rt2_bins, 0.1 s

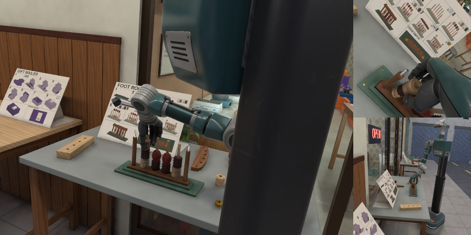R 525 11 121, -1 1 -100, 86 -50 -1, 36, tips 14 21 124, 21 72 125, 3 72 125, -13 66 122, -27 68 109. Base. Camera -362 272 504, 88 -38 -28, -36 -93 9

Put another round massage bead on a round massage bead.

0 128 128 128 128 128 128 97 128 125 128 128 131 128 128 130 128 128 128 128 127 132 128 128 128 128
